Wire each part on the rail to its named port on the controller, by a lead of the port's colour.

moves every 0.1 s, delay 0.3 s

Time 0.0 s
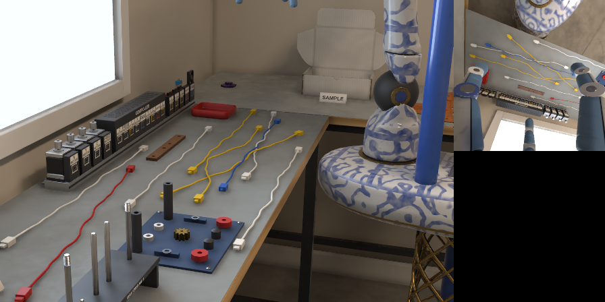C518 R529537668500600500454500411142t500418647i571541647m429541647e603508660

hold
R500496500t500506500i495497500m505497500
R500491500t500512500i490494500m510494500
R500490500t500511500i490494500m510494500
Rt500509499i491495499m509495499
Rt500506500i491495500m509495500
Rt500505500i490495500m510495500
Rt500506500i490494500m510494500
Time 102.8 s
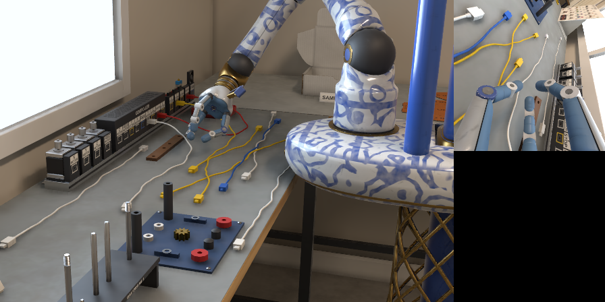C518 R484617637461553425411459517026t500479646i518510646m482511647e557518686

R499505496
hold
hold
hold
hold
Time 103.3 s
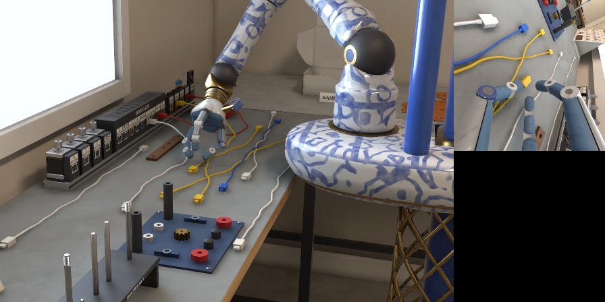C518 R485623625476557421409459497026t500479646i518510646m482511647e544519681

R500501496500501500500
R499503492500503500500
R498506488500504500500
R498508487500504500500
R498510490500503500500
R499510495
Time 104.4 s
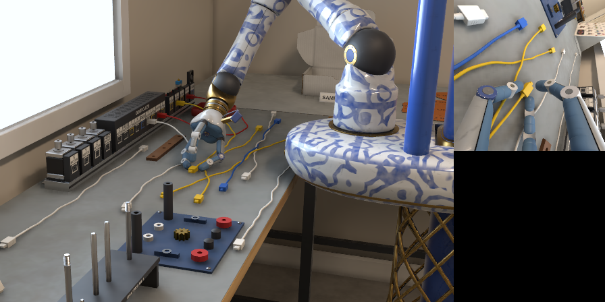C518 R484629619472557423409459503024t500481645i518510646m483511646e542524683

Rt500496502
Rt500499502i499499501m500497501
R498504500t500502501i497498500m503496500
R498505500i496498500
Rt500501500i496498498m503496498
R499504500t500503499i492495497m506494497
Rt500506498i490494495m510491495
hold
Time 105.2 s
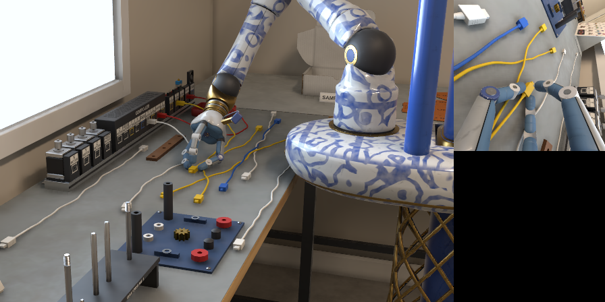C518 R484629619472557423409459503017t500485645i515509646m486511646e542525683

R498501500m509491495
R498496500t500505498m509491494
R499488500
R500480500t500505498i501501501m506492496
R500478500t500502500i505503503m502494499
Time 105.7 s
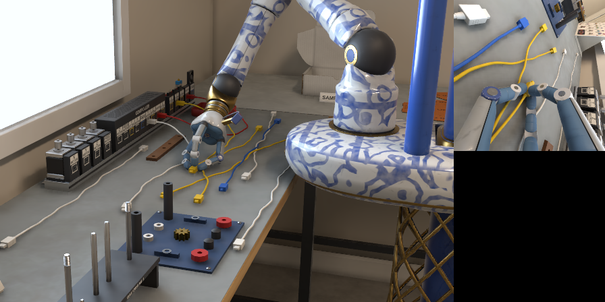C518 R484629619472557423409459503008t500486645i505503641m488511646e542524682

R500480500m501495499e508484494
R500487500t500502499
Ri502501501
hold
Rm502496499
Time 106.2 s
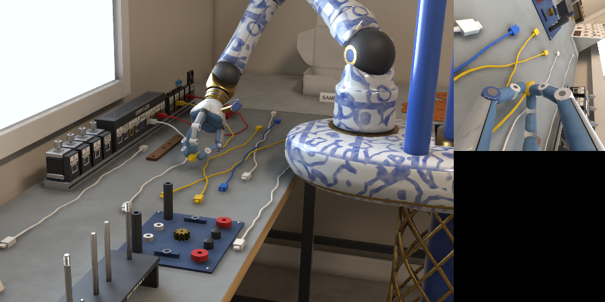C518 R483621619472558423409459503011t500485646i508505644m488510646e545517679

hold
hold
Rm503496498e496497495
Re488491485
Re482487477
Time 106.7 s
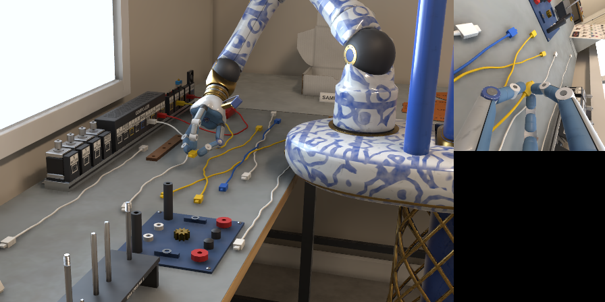C518 R483619619472557423409459503013t500484646i510506644m488510646e545516679

Re480487474
Re480489473
Re483491476
hold
R500500500
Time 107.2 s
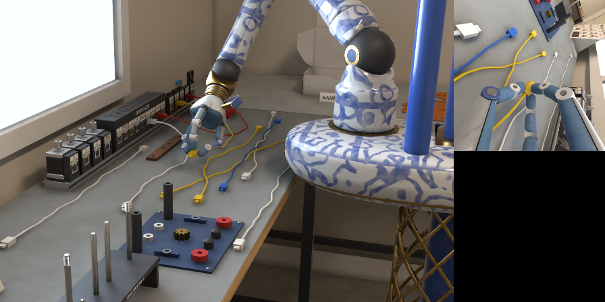C518 R483620619472557423409459503013t500484646i510506644m488510646e539512671

hold
hold
R499499500
R498498502500503500500t500504498i498499499m506496497
R496497504499506500500t500505498m507496496
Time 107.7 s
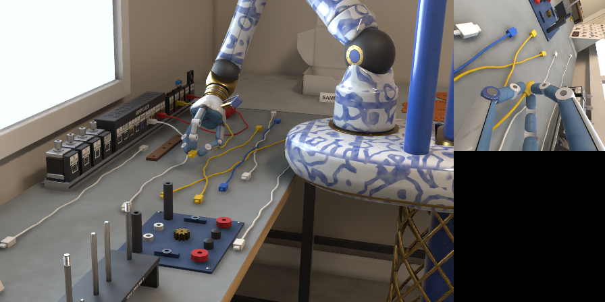C518 R483620620472557423409459503013t500484646i510506644m488510646e535509665

R494495508499511500500i497498499
R492494512498516500500t500505498m505494497
R491493515498519501500
R491493516498520501500
R490493516498520501500
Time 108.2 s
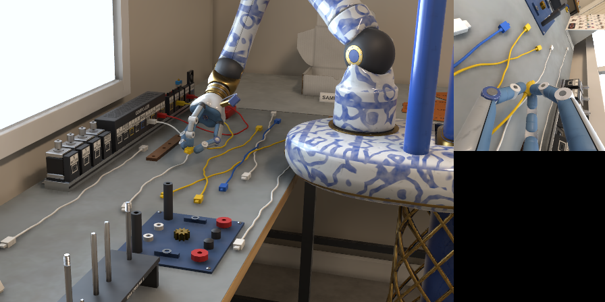C518 R481618622463557426410459514010t500485646i508505643m491512645e536508666

R490492515498520501500
R490492515498520501500
R490493515498520502500
R489494516498520502500
R488494518499521501500m503493498
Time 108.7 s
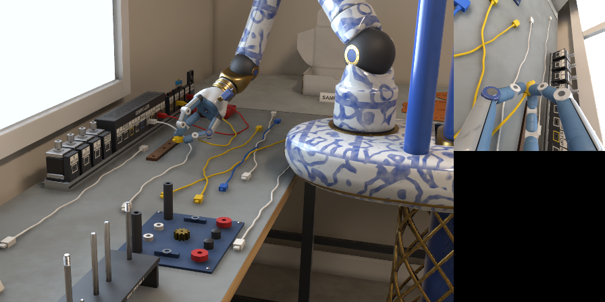C518 R475614631439553442421459546009t500485646i507504643m491511645e544505669

R485496520500520500500t500506498i499499499m504491497
R483499522500520499500i499500499m504492497
R480501525500520498500t500507497i498499499m506491496
R479502526501521497500t500509496i497498498m508491495
R480502524501521497500t500510495i496497497m509490493
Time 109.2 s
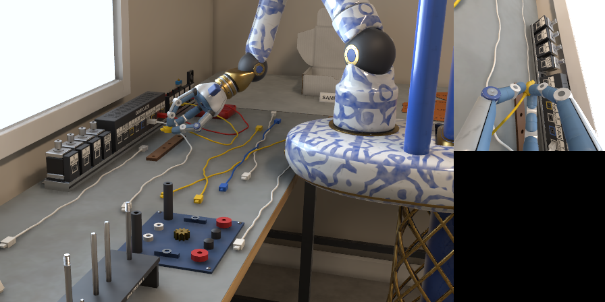C518 R468612641421552466443459571009t500485646i506504643m490511646e546503668

R481504521500520497500t500511495i495497497m510489493
R483507515500520497500t500512494i495497497m511487492
R485509509500521497500
R487510504500520497500i496498498
R489511502500519497500i497499498
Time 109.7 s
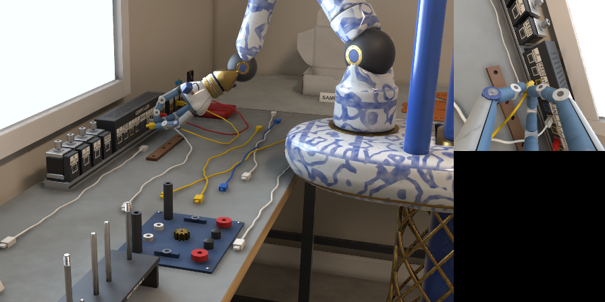C518 R458614654417556495469462587006t500486646i504502641m491511645e540502662

R492509501500514498500
R495506500500510499500
Rt500510495i499500500m508487493
Rt500508496i501502501m506488495
hold
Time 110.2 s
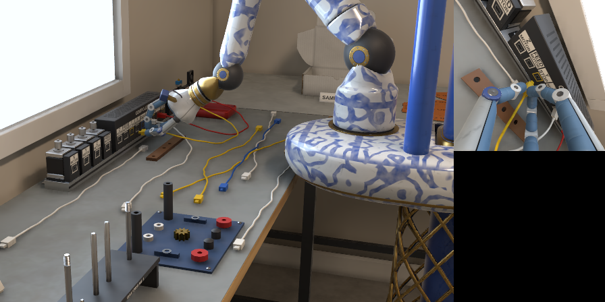C518 R453619657422560519495463593006t500486646i503501641m491511645e529504652

hold
hold
R496500502499502505500t500505498i503501502m502491497
R492501504499504509500
R491501504499503508500
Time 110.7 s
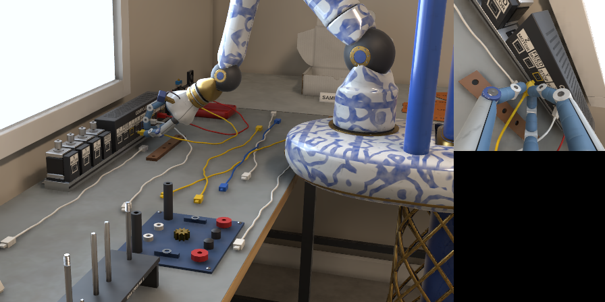C518 R453619657423560521497463593007t500486646i504503642m490511646e527505650

R492500502
R495499500
R496499500
R497500501
R498501502t500506497i499500499m506492496
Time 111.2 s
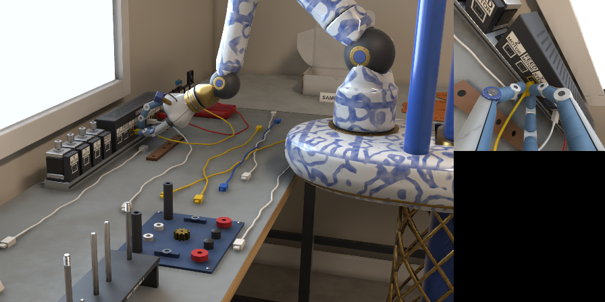C518 R449619658418553524504464593010t500485646i507504643m489510646e525509652

R497501502t500508496i498499498m508492495
R496500501t500509495i496498497m510491494
R497501501496500501500t500510495i495497497m511490493
R496502502494500502500t500511495i495497497m512489492
R497501501498500501500t500512494i495497497m513488491
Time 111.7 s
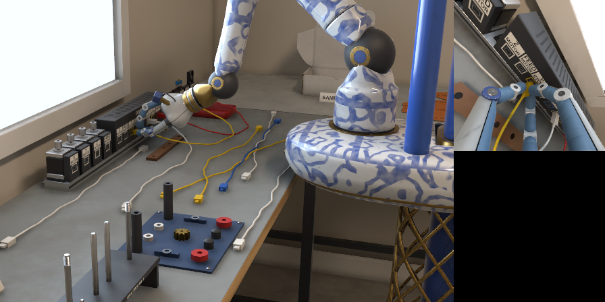C518 R448619658418553524504464593008t500485646i506503642m488510646e524509653

R497499500504500499500
R497499500505500499500
Ri497498498m513488492
R497500501501500500500
hold
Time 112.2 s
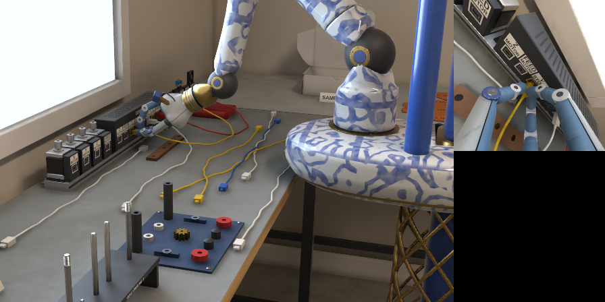C518 R448619658418553523504466594005t500486645i502501640m489510645e525510653

hold
hold
R498501501500500507500t500513493i495497497m515487490
R499501501501500513500m516487490
R499502500501500516500
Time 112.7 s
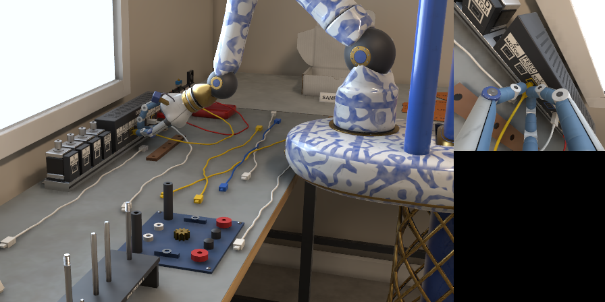C518 R448619658418553524504464593005t500486645i502501640m489510645e524509652

R499501500500500516500
R499503501496500512500
R498504502492500507500
R497500502495500503500
R496496501502500500500
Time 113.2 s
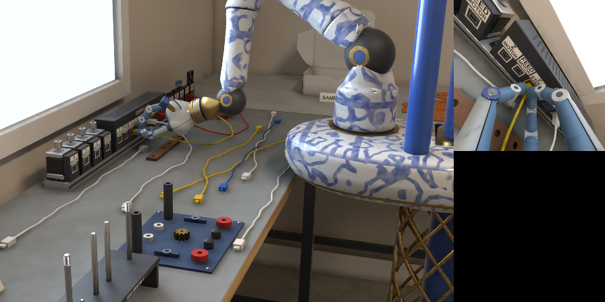C518 R448620658409534524512467594004t500486645i502501640m490511645e520520659

R496499499510500498500
R496503499514500497500
R496501500m513485490
R496497501501500500500
R496499502493500502500
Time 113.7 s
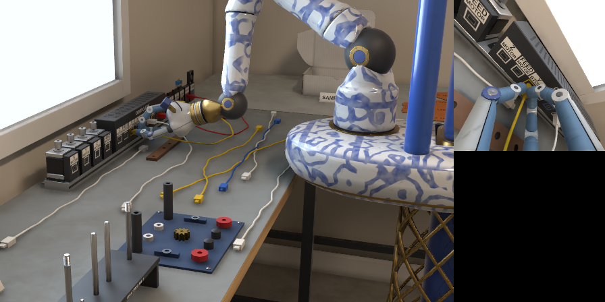C518 R448620658409533525512463592004t500486645i502501640m491511645e520520659

R497503503490500503500
R497502502495500502500
R496498501501500500500
R496497500503500499500
hold
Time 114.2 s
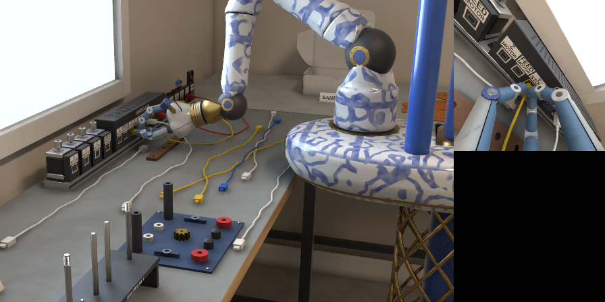C518 R448620659408532524513467594004t500486645i502501640m491511645e520521659

hold
R496502501
R494504502
R493502502
R493498502
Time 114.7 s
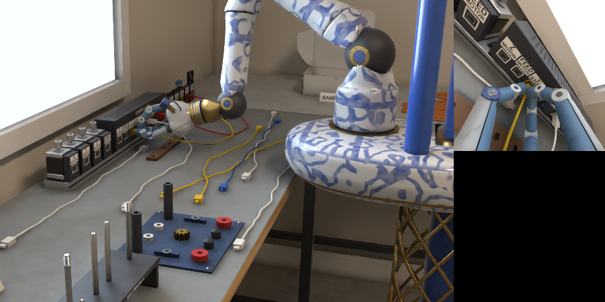C518 R448620658409533525512465593004t500486645i502501640m491511645e519520659

R492500502
R492504502
R495502502i494498496m513484490
R495498502
hold
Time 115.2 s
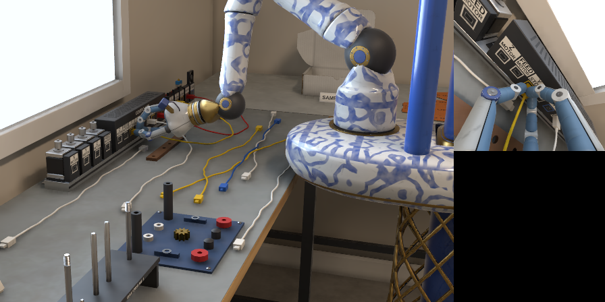C518 R446620659409533525512465593004t500486645i502501640m491511645e519521659

R496500501500500500500
R497500501499500495500
R499499500497500489500
R500498500496500485500
R501499500495500484500
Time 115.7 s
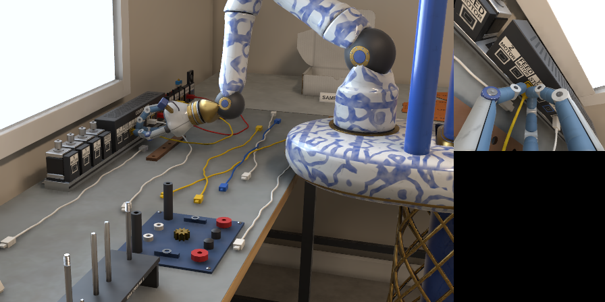C518 R446620659409534524512465593004t500486645i502501640m491510645e519520659

R501499500497500489500
Rt500509496i498501499m507487494
Rt500510495i496500498m509485492
Rt500512494i494499497m511484491
Rt500514494i493498496m513483490
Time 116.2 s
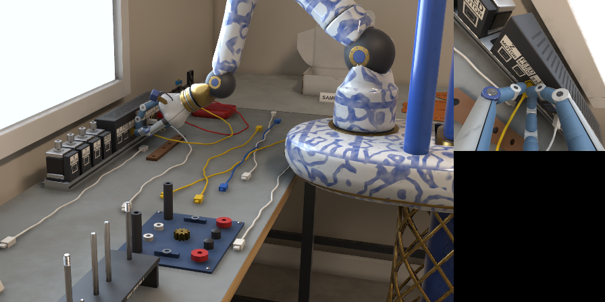C518 R446619659418553522505469595005t500486645i503501640m490511645e525509654

hold
Rt500510495i495498497m510488493
R500500500t500503498i499499499m503495498
R499500500t500499499i501500500m500500499
Rt500499499i502501500m499500499
Rt500498500i503501501m498501500
R501499499t500498500i503502501m498500500
R502499499t500497500i503502501m497501500
R503499499
R505497499t500499500m498500500
